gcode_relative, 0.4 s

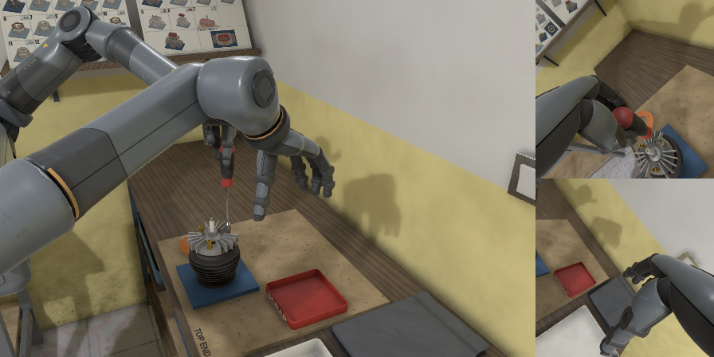R 514 -335 418, 0 1 -100, 94 35 0, 96, tips 17 -13 122, 29 106 123, 6 107 125, -18 107 121. L 547 13 351, 0 0 -100, -19 -98 0, 22, tips 16 -27 124, 25 -68 125, 6 -63 124, -14 -43 56. Base. Camera 222 -862 738, 40 81 -43, 89 -45 -2

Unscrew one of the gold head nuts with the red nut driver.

T2 G91 G1 X0.9 Y0.5 Z-0.3 A-0.3 B0.3 C-28.5 S26.4
T2 M100 (thumb) -1.9 10.1 1.7
T2 M100 (index) 0.6 -9.7 1.7
T2 M100 (middle) 0.0 -4.5 0.7
